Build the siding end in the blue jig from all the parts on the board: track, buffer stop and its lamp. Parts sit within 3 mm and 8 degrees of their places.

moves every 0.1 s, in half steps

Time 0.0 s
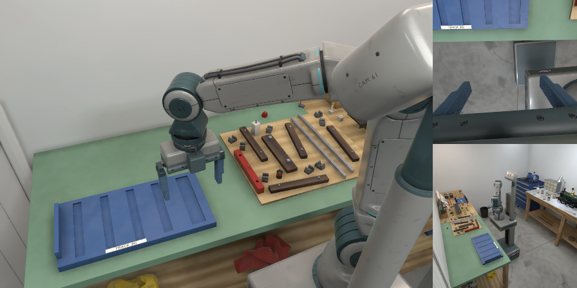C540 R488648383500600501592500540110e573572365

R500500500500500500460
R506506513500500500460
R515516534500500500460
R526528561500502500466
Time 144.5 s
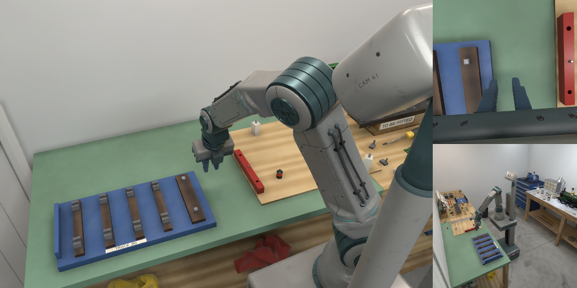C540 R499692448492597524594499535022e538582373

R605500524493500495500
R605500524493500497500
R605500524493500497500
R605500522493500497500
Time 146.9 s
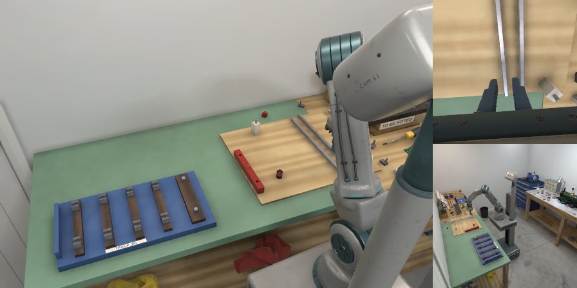C540 R601696473501600500594499535022e565585410

R471522573
R465526586e473550563
R464532593
R464536591
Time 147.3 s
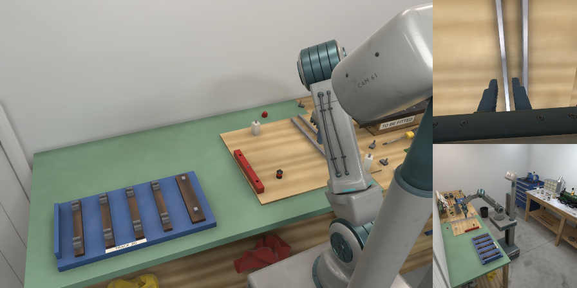C540 R594703492501600500594499535022e560596423

R474536569
R484536543
R493534519
R497534507
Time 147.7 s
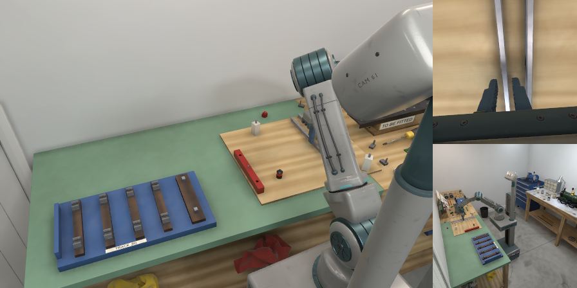C540 R591711501501600500594499535022e559604432

R500526500
R502514500
hold
hold
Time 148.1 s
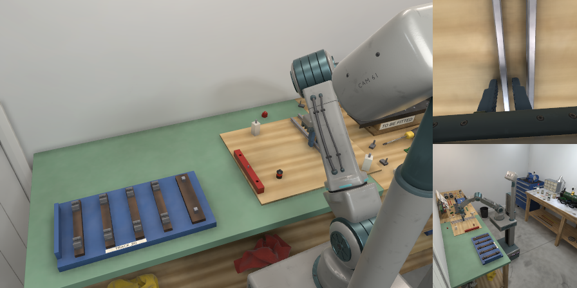C540 R591714501501600500594499535022e559606434

R500500500500500500477
hold
hold
hold
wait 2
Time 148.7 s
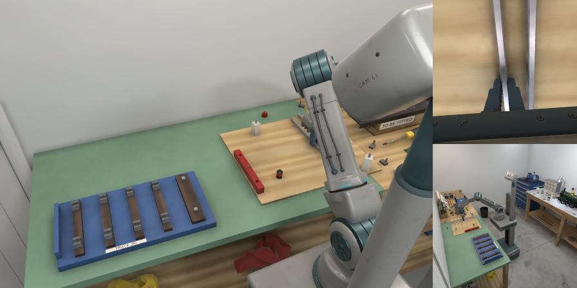C540 R591714501501600500594499535009e559606434

R493476497500498500500
R485450494500494500500
R463430484500484500500e481462456
R441426475500476500500
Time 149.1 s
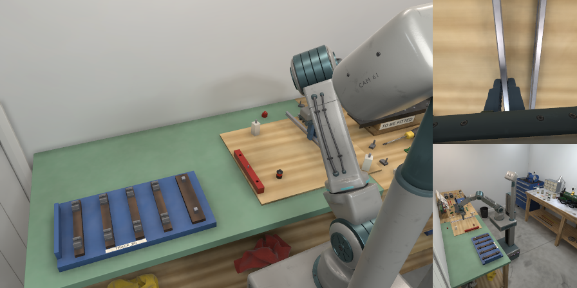C540 R585703498501600500590499543009e557601428

R422436466500474500500
R413452461500474500500
R407468460500474500500
R403478461500474500500
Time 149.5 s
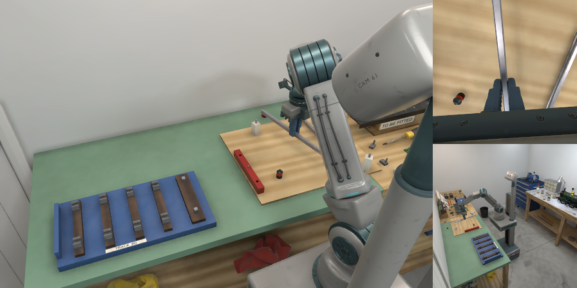C540 R568694491501600501581498558009e552592415

R402484459500474500500e471480454
R402488459500474500500
R402492459498474500500
R402496459498474500500
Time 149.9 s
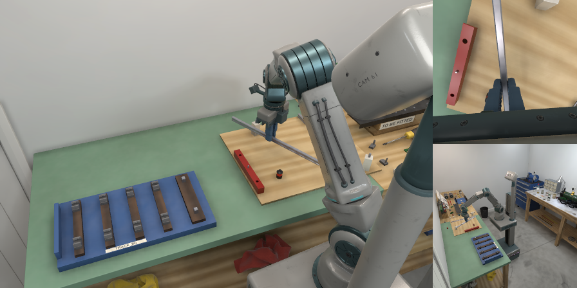C540 R544692481501600501566499575009e547588406

R402496459500474500500
R402496457500474500500
R400498457500474500500
R403498461500474500500e468504475
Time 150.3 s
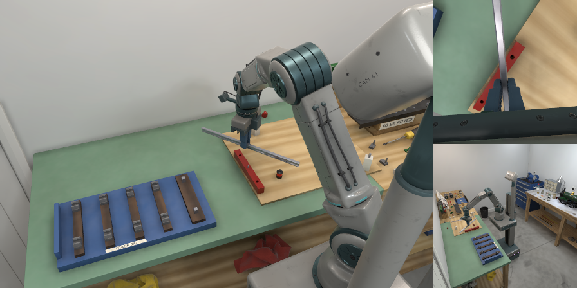C540 R522692472501600501550498587009e542587399

R403498461500474500500
R402498459500474500500
R402498459500474500500
R402498459500474500500
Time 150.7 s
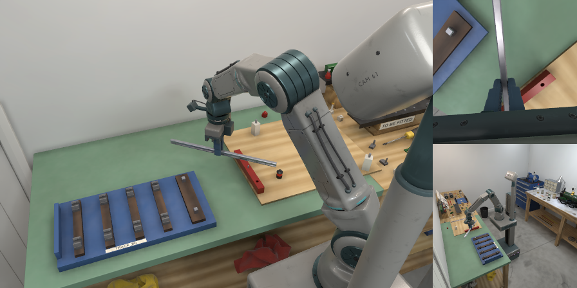C540 R500692464501600501532498595009e535589395

R402498459500474500500
R402496459500474502500
R402498459498476502500e461522486
R402498459498474500500
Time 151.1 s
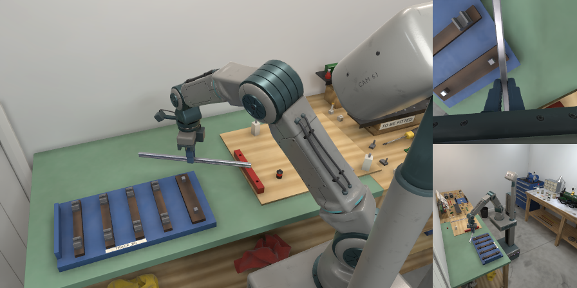C540 R478692455501600501513499599009e527592392

R400498459500474500500
R403498461502474502500
R402500459500474502500
R402500459500474500500
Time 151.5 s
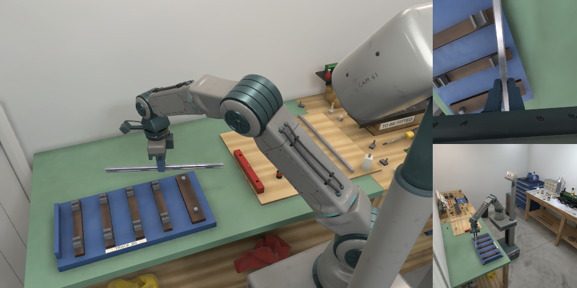C540 R456692446501600501492499600009e519599390

R403502461500474500500
R402504459500474502500
R402510459500474502500e446560494
R407514462500476500500
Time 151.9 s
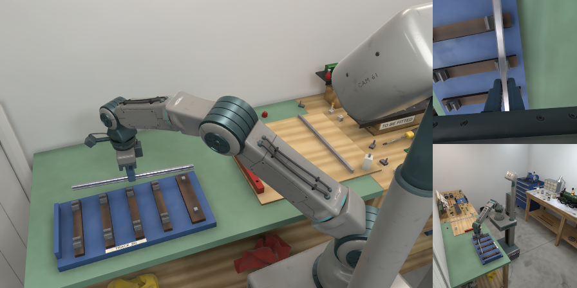C540 R435694437501600502473499596009e508611390

R429520471500482500500
R455522483500488502500
R480512491
hold
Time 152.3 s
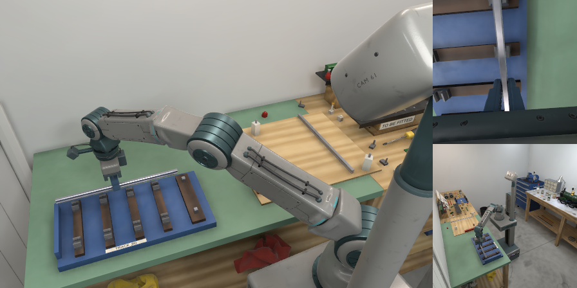C540 R426698433500600502466498594009e501620390

R500496500
hold
hold
R503514504498500502500
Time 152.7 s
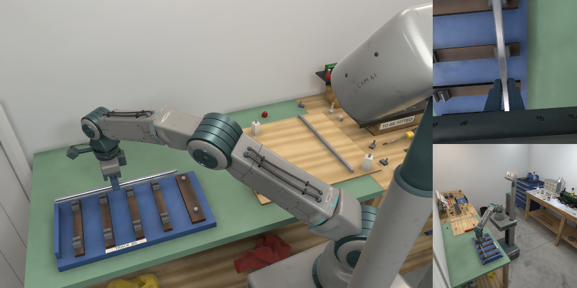C540 R426698433500600502466498594009e501621390

R505528503
R503526504498502502500
R500516500
R502514500
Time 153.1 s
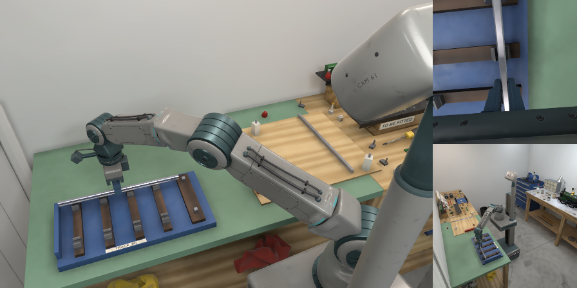C540 R426704434498600501467499594009e501621391

R502516500
R500512500
hold
hold
R500498500500500500500
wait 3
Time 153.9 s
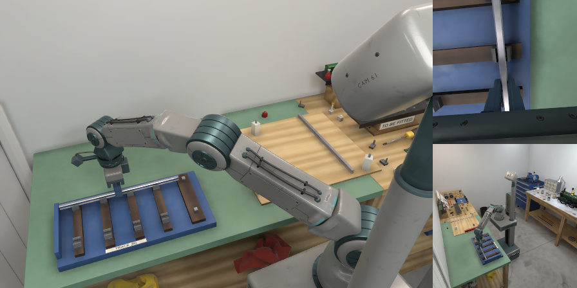C540 R426706434499600501466499594009e501622391

R500500500500500500510
hold
hold
hold
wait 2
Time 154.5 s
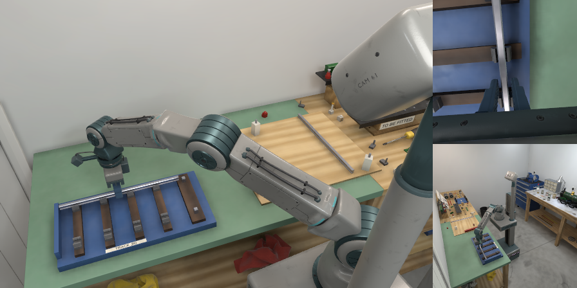C540 R426706434499600501466499594019e500622391

R500476500
R507454503500502502500
R534444509500510502500
R565450516500520500500
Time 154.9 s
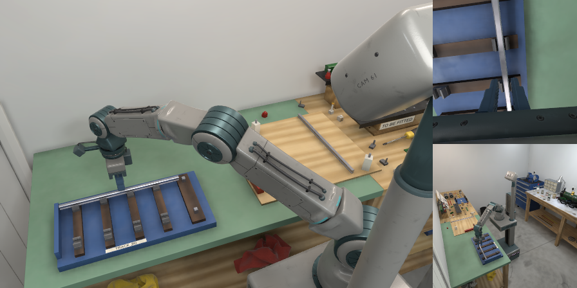C540 R431697435498600501471498596019e504617390

R586466521500524498500
R599482523500526498503
R603492524500526500500
R603494524500524500500e551446488
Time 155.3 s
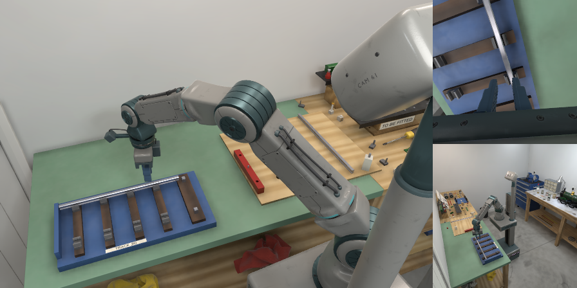C540 R452693440498600501490498600022e516601388

R603496524500524498500
R603496524500526498500
R603498526500526498500
R605498526500524498500
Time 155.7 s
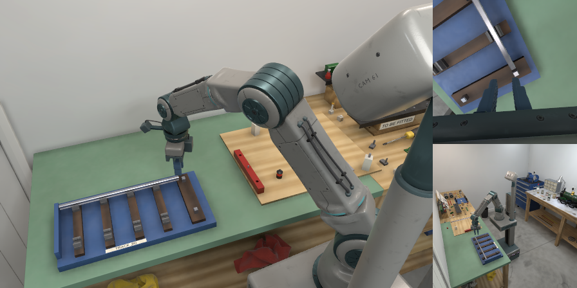C540 R472692445499600501507499600022e527592387

R603500522500524498500
R603500524500526500500
R603500524500524500500e538476498
R603500524500524498500
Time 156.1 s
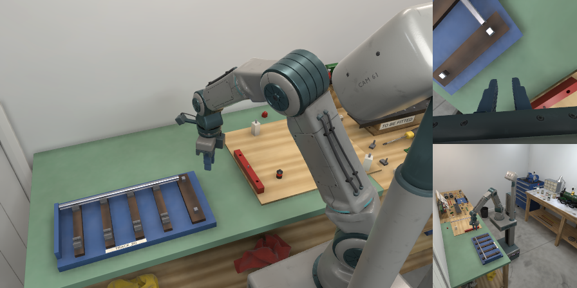C540 R498692451499600502528499596022e537585387

R601500525500524498500
R603500526500526498500
R603500524500526500500
R601500525500524500500
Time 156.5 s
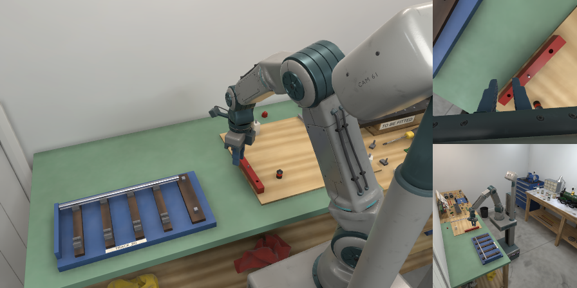C540 R521692456500600501546499589022e546581388

R601500525500524498500
R603500526500526498500
R603500524500526500500
R603500524500524500500e520498513
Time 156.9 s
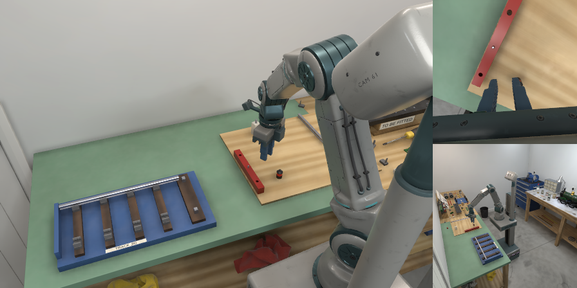C540 R541692460500600501560499580022e553579391

R601500525500524498500
R601500525500524498500
R603500526500526500500
R603500526500526500500
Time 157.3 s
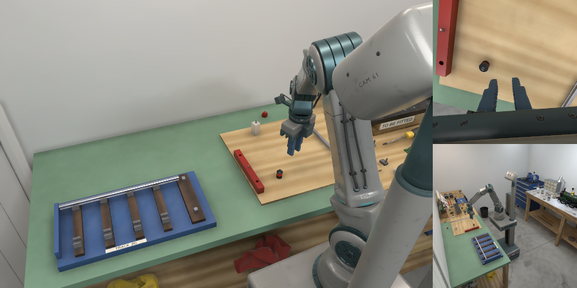C540 R566692466500600501576499565022e557580395

R601500527500524500500
R601502525500524500500
R603504526500526498500
R603502526500526498500e513520545
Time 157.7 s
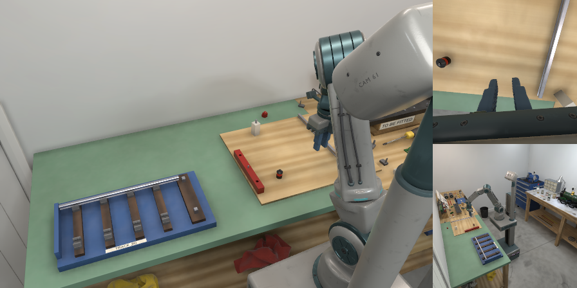C540 R589693472501600500587499549022e562582403

R601504525500524500500e516522548
R599508523500522500500
R582510520500518500500
R555512516502512500500
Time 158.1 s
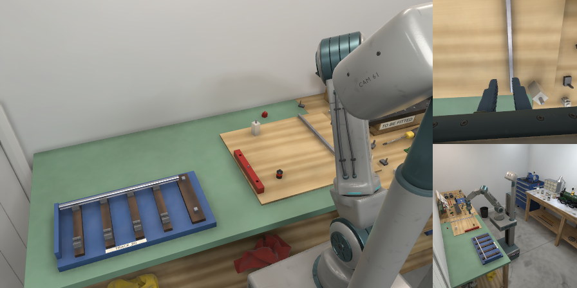C540 R608694476500600500593500536022e566587414

R526508508
R508502501
R502500500500500498500
hold
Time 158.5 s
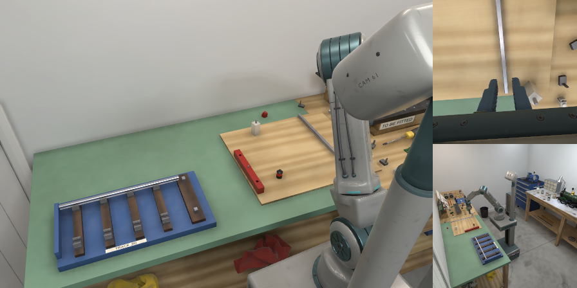C540 R611695477501600500594499535022e568588416

hold
R491506522
R481514547
R471524571
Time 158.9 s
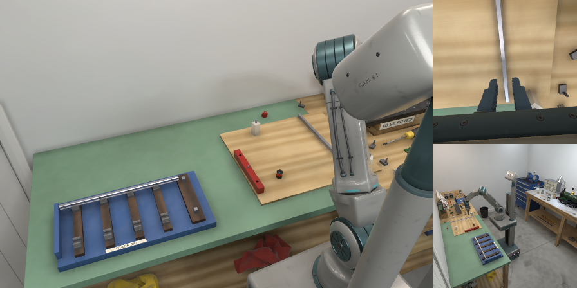C540 R608697484501600500594499535022e567591419

R467528586
R466532592e482562566
R467538588
R472538567500500500500
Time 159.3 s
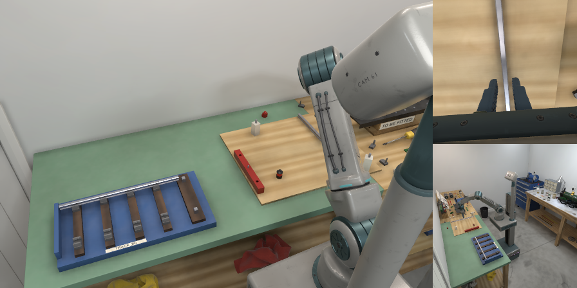C540 R601704501502600500594499535022e563603433

R484536543
R493534521
R497534507
R500526500
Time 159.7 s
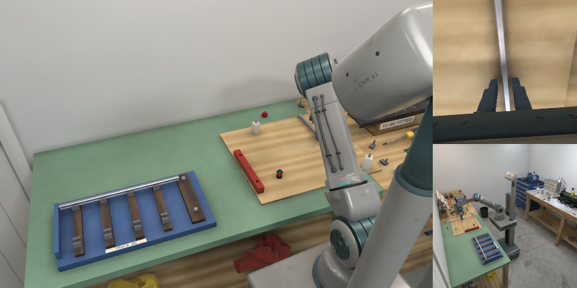C540 R599713507501600500594499535022e563610438

R502514500
hold
hold
R500500498500500500477
hold
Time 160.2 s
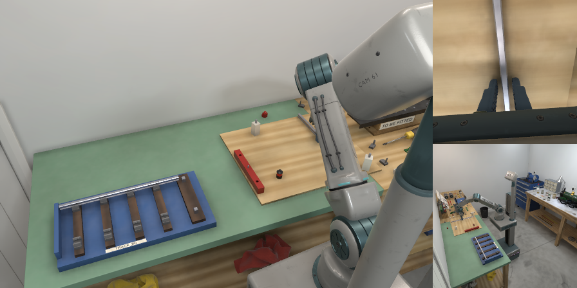C540 R599714507501600500594499535022e563611439

hold
hold
hold
hold
R495474497500498500500
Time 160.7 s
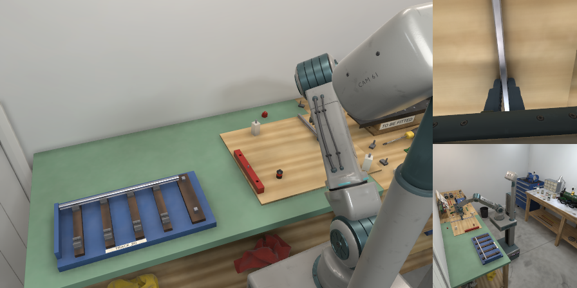C540 R599714506501600500594499535009e563611439

R487450492500494500500
R464432475500486500500
R441430461500478500500
R426440451500476500500e465444433
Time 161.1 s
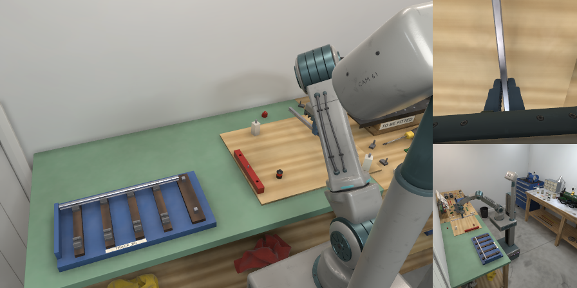C540 R590700501501600501589499546009e560601430

R418456444500476500500e465452433
R414470441500474500500e471456434
R412476441500474500500
R410484439498476500500
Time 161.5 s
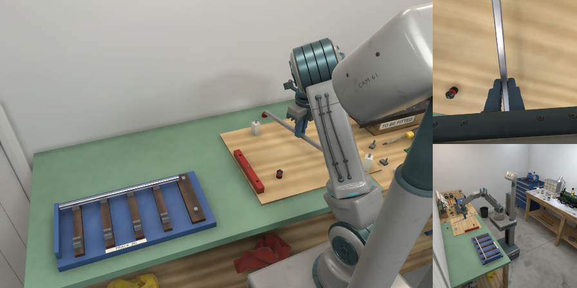C540 R570694488501600501578498562009e554591415

R410490439498476500500
R411492439500476500500
R411494439500476500500
R411496439498476500500e482484452
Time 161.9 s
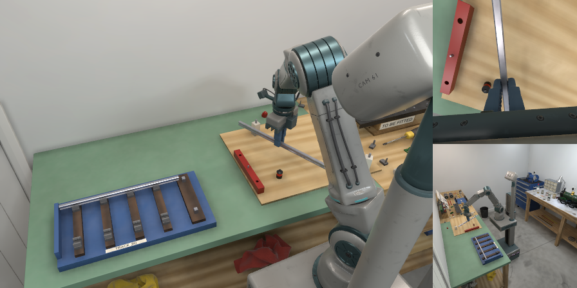C540 R551693475501600501566498575009e551585402

R410498441498474500500
R410498441500474500500
R411498439500476500500
R411496439500476500500
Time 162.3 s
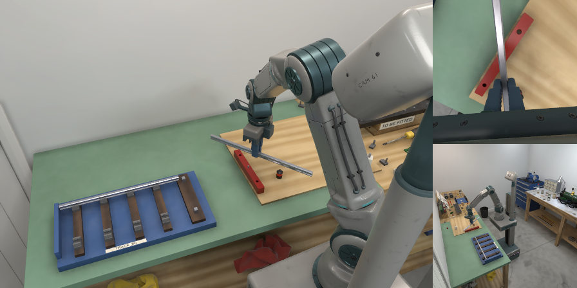C540 R531693462501600501550499587009e548582393

R411498439500476500500
R412498441500476500500
R410498441498476500500e477500471
R410496441498476502500e475504471
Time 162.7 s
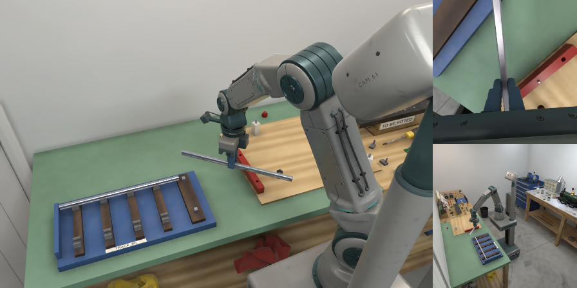C540 R511693449501600501533499594009e544581386

R410498439500474502500e478504475
R411498439500474500500
R412498441500476500500
R412498441500476500500
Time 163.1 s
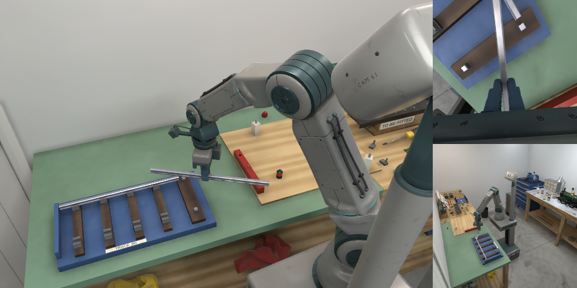C540 R490693436501600501515499599009e539583381

R412498441500476500500
R412498441500476500500
R412498441500476500500
R410498441500476502500e458522480
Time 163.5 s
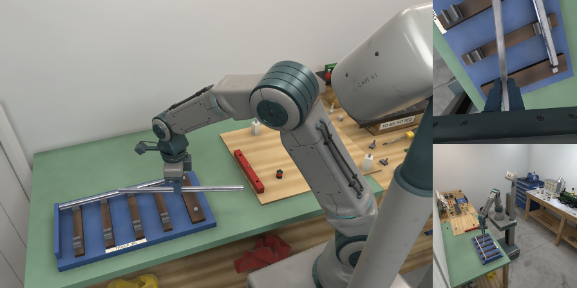C540 R471693423501600501496499600009e531586378

R410502441498474502500e456526479
R411504439498474500500
R412504441500476500500
R412508443500476502500
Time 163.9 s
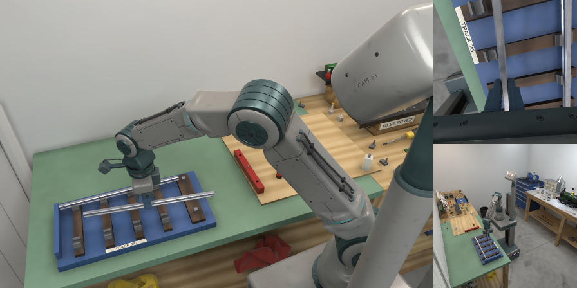C540 R451694410501600501477499597009e521593374

R416514442500476502500
R435520458500482500500
R457520472500490500500
R480512487
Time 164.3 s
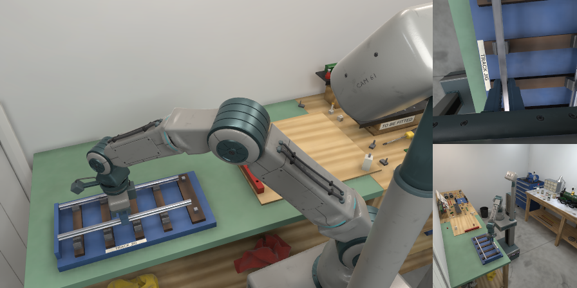C540 R438698402501600501466499594009e512601372

hold
R502498500
hold
hold
hold
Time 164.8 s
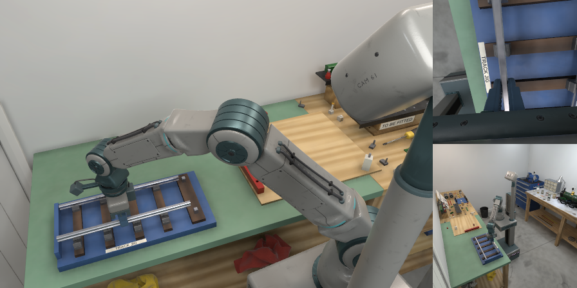C540 R438699401500600501466499594009e512601372

R502496502
hold
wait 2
R500510500500498502500
R498520500501498504500
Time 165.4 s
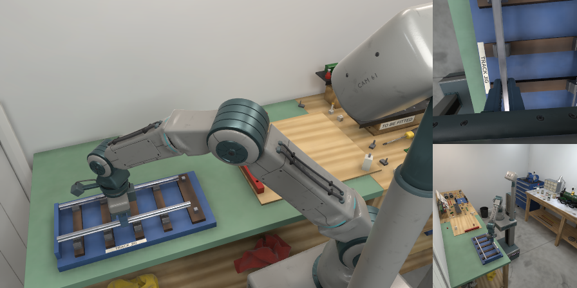C540 R438701401499600501465499594009e512601372

R498522500501500504500
R500516500
R502514500
R500514500
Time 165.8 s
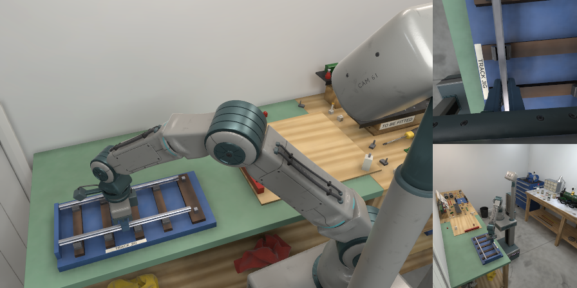C540 R437705401498600501466498594009e511602372

R500510500
hold
hold
R500502500498500502510
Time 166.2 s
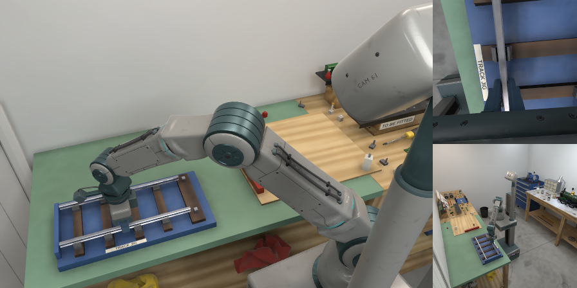C540 R437706401498600502466498594009e510603372

hold
hold
hold
hold
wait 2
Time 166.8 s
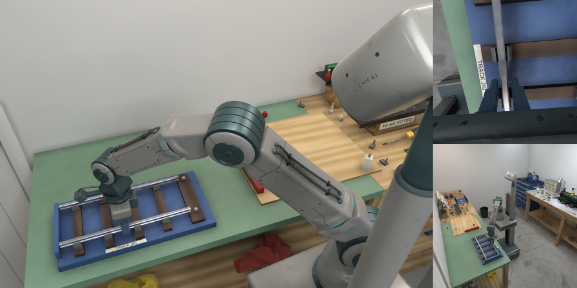C540 R437706401498600501466498594019e510603373

hold
R500500500
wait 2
R500476500
R503450504500502500500
R522440523500510500500e528472496
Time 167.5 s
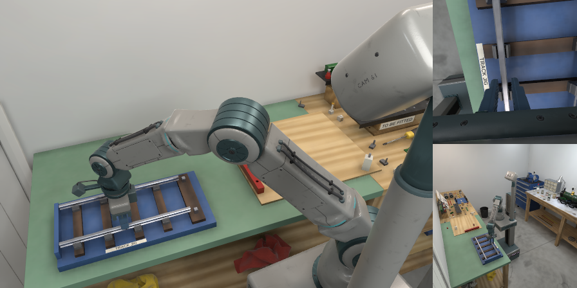C540 R438699402497600501467498594019e512601372

R542446548500520502500
R557464566498526502500
R565482577498528502516
R567492581498526502500
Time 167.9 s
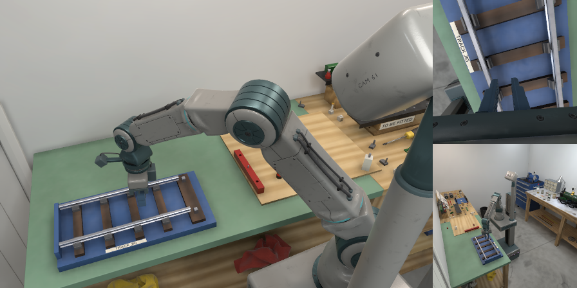C540 R451693417496600501486498599033e520594375

R569494580500526502500
R570496582501526504500
R567498581501526504500
R567498581500526502500e520490523
